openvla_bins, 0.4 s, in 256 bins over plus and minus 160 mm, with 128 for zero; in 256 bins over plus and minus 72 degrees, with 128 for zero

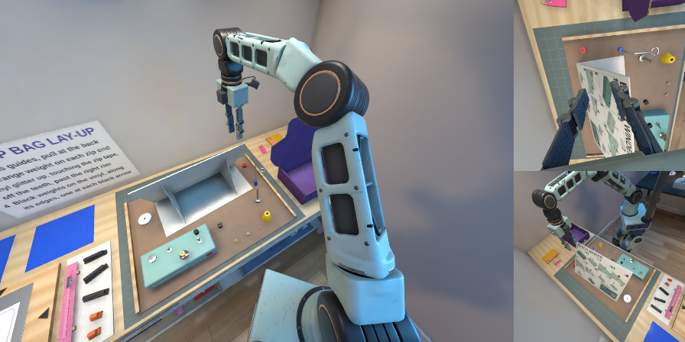R -85 -159 672, -4 66 75, 65 59 -48, 42. Base. Camera 1526, 0 -66 -75

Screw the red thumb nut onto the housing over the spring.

136 144 197 128 127 124 77 128 128 128
